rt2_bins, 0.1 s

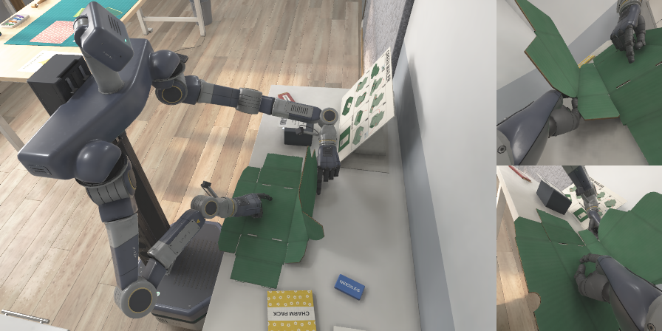R 392 -16 -12, 20 17 -97, 77 59 26, 0, tips 33 78 94, 29 117 118, 5 40 63, -10 37 59, -22 37 55. L 609 135 3, 3 -36 -93, -10 93 -37, 0, tips 31 -80 92, 29 -110 121, 6 -40 64, -10 -37 59, -22 -37 55. Base. Camera 592 -654 973, -20 64 -74, 97 21 -8

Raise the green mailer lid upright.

0 128 128 128 128 128 128 255 128 128 128 128 127 129 128 128 128 128 128 128 128 128 128 124 128 132 129 128 127 255 128 128 128 128 128 128 128 128 128 128 128 128 128 128 128 128 128 128
